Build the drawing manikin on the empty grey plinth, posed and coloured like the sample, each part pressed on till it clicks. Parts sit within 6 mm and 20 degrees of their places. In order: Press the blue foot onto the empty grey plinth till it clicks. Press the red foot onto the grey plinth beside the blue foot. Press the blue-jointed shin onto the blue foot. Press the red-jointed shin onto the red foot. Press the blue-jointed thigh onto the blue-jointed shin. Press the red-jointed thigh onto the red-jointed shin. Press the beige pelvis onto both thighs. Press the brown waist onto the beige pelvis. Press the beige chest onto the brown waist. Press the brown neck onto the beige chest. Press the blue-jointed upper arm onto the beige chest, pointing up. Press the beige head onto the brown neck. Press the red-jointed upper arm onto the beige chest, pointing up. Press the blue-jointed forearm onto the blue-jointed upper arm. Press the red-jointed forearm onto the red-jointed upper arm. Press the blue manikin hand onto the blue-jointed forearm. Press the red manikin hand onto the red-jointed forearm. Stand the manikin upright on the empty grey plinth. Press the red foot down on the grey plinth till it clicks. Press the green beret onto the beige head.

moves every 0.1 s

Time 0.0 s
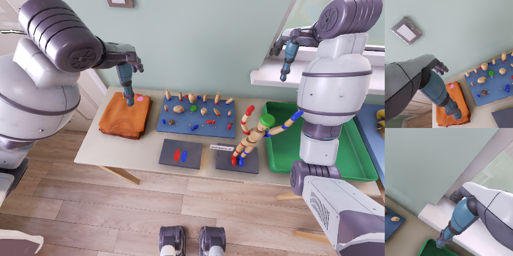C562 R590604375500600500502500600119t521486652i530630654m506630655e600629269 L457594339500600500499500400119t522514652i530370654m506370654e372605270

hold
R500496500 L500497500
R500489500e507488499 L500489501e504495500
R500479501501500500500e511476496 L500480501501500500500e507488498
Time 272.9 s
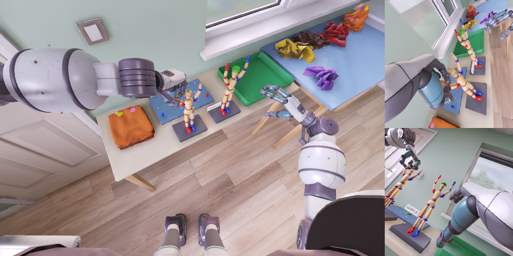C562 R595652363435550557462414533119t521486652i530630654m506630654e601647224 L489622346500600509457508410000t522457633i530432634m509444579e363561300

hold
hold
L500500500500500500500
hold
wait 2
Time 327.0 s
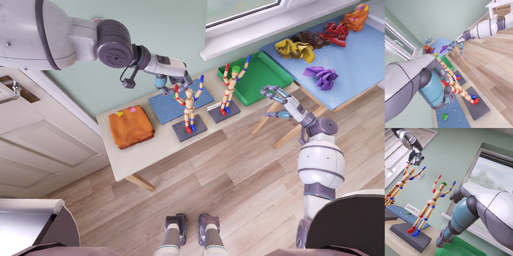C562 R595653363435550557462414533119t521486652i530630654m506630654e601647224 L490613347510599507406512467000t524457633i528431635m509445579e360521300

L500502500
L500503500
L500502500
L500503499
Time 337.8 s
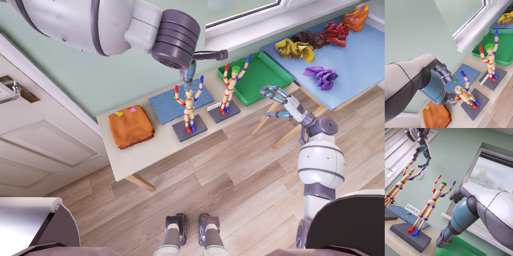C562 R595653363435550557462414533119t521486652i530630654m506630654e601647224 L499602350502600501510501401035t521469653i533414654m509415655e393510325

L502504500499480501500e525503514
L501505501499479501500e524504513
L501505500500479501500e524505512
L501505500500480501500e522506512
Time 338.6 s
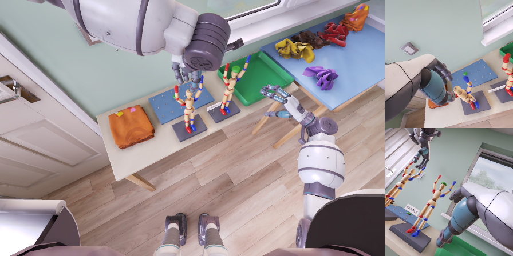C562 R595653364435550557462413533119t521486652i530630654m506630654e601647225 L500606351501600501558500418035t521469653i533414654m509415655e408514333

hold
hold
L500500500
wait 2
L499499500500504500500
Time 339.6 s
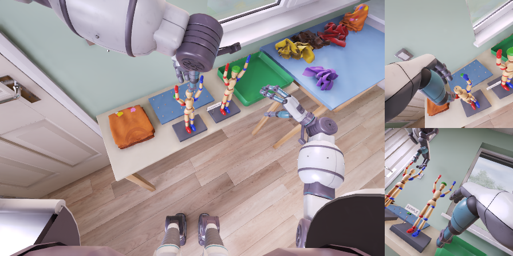C562 R595653363435550557462414533119t521486652i530630654m506630654e601647225 L500605351501600501542500409035t521469653i533414654m509415655e403513330

L497496500500519500500
L498496499500520500500
L498496499500520500500
L497496499500520499500e475496485
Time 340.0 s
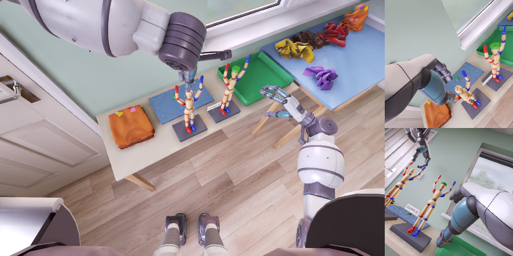C562 R595653363435550557462414533119t521486652i530630654m506630654e601647225 L499604350500600501515500401035t521469653i533414654m509415655e394511325

L497495499500520499500
L497495499500520499500
L497494498500520499500
L496495498500520499500e475497481
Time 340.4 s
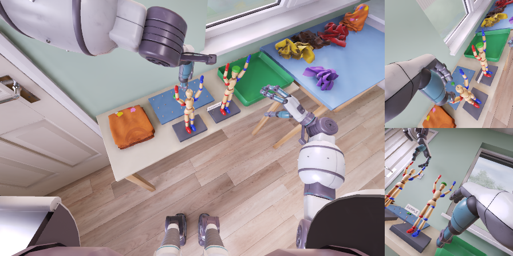C562 R595652363435550557462414533119t521486652i530630654m506630654e601647224 L498601349501600501487501401035t521469653i533414654m509415655e384509319

L496495498500519500500
L496494499500519500500
L497494498500520499500
L497494498500520499500
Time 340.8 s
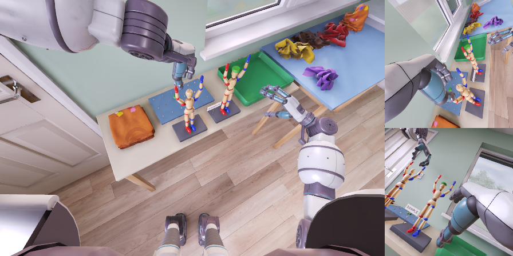C562 R595653363435550557462414533119t521486652i530630654m506630654e601647224 L497599349500600501460501409035t521469653i533414654m509415655e376508312

L496494498500519499500e485495484
L497494499499519500500e487492486
L498494499499520500500e489492487
L498495499500520499500e492492488
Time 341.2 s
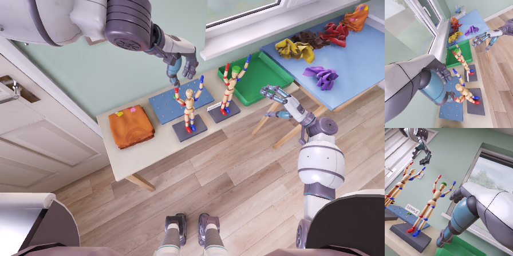C562 R595653363435550557462414533119t521486652i530630654m506630654e601647224 L496597348500600501436501423035t521469653i533414654m509415655e371505307

L498496499500520499500
L498497499499519500500
L499498500499519500500
L500499501500520500500
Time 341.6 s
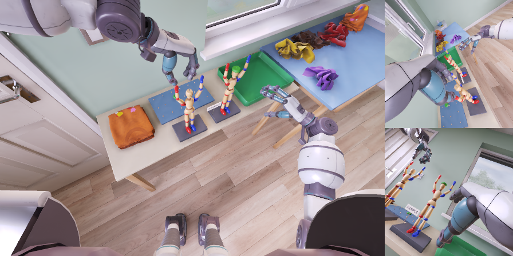C562 R595652363435550557462414533119t521486652i530630654m506630654e601647224 L495595347501600501417501444035t521469653i533414654m509415655e369501304

L501500501500520500500
L501501502499520500500
L502502502499520500500
L502504503499520500500
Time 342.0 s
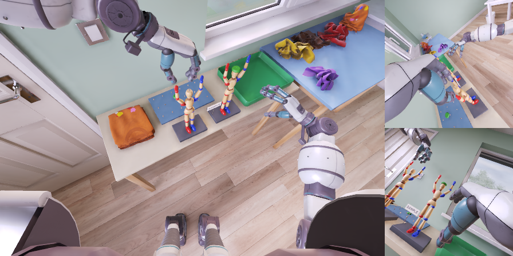C562 R595653363435550557462414533119t521486652i530630654m506630654e601647224 L495595348501600501406501466035t521469653i533414654m509415655e370503305

L503504504500520500500e501520509
L504506504500520500500e503522511
L505506504500520500500e506522513
L505509505500520500500e509524515
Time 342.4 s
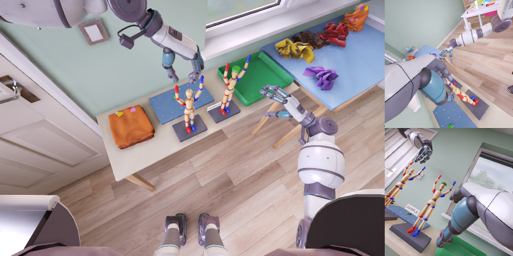C562 R595653363435550557462414533119t521486652i530630654m506630654e601647224 L497598349501600501400501497035t521469653i533414654m509415655e371512309

L506508506500519500500e511522515
L506509507500519500500e514520516
L506510506500520500500e516519517
L506512507500520500500e518518518
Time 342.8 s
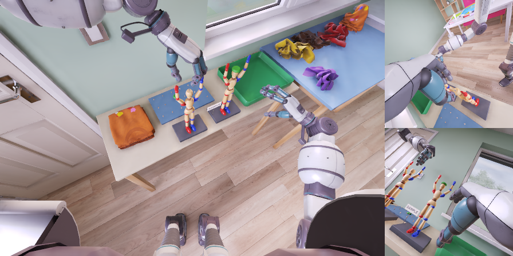C562 R595653363435550557462414533119t521486652i530630654m506630654e601648224 L499601352501600501402501522035t521469653i533414654m509415655e376520315

L507511507500519500500
L506511507500516501500
L505510505500512501500
hold
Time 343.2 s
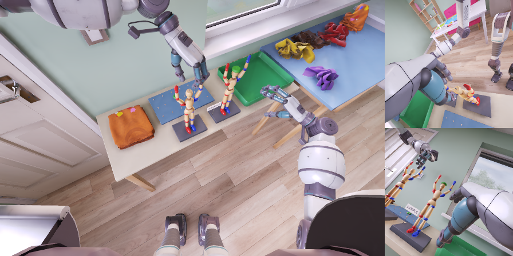C562 R595653363435550557462414533119t521486652i530630654m506630654e601647224 L501606354501600501412501547035t521469653i533414654m509415655e383526321

L501502500500502500500
hold
hold
hold
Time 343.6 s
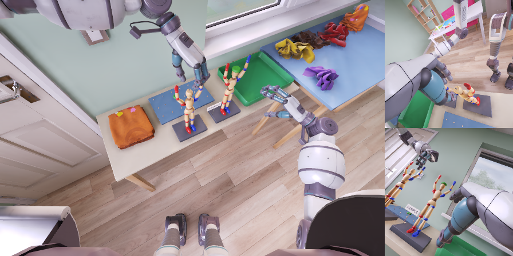C562 R595652363435550557462414533119t521486652i530630654m506630654e601647224 L502606354501600501413501548035t521469653i533414654m509415655e384527322

hold
L499502498500501500500
L497506495500503500500
L497512493500505500500
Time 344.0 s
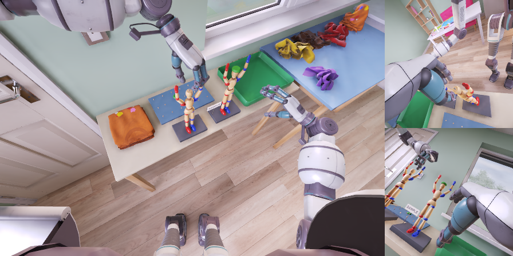C562 R595652363435550557462414533119t521486652i530630654m506630654e601647224 L501607353501600500413501550035t521469653i533414654m509415655e383527321

L497517494500506500500e503507502
L499519497
L500519499
L501517500
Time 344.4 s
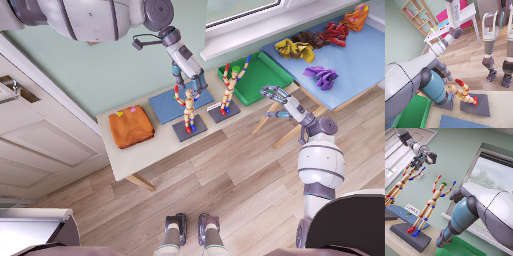C562 R595653363435550557462414533119t521486652i530630654m506630654e601647224 L500615352501600500416501555035t521469653i533414654m509415655e384531322

L500511500
L500506500
L500505499
hold
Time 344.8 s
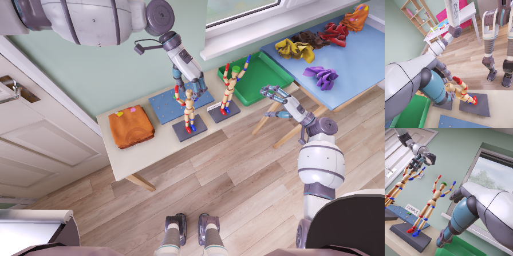C562 R595653363435550557462414533119t521486652i530630654m506630654e601647224 L501619352501600500416501554035t521469653i533414654m509415655e385533323

hold
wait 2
Lt500499500i500501500m500502500
Lt500496500i500504500m500505500
Li500504500m500505500
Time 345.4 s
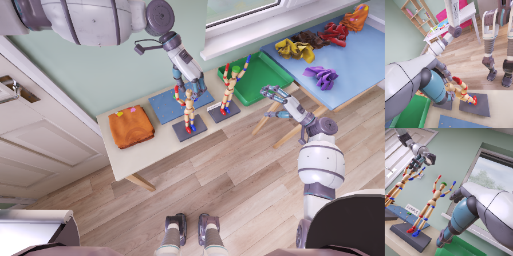C562 R595653363435550557462414533119t521486652i530630654m506630654e601647224 L501618352501600500416501554030t522467653i533417654m509418655e384533323

Lt500496500i500504500m500505500
Lt500497500i500504500m500505500
Lt500497500i500504500m500505500
Lt500502500i500504500m500500499
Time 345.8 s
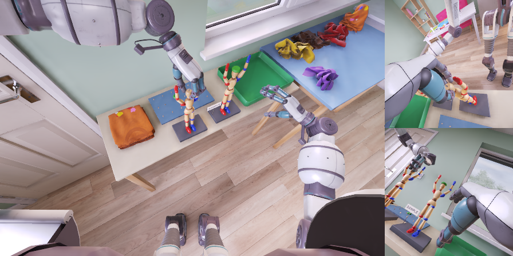C562 R595653363435550557462414533119t521486652i530630654m506630654e601647224 L501618352501600500416501554023t522465653i533422654m509422655e384533323

Li500504500m500499499
Li500505500
Li500505500
Li500505500
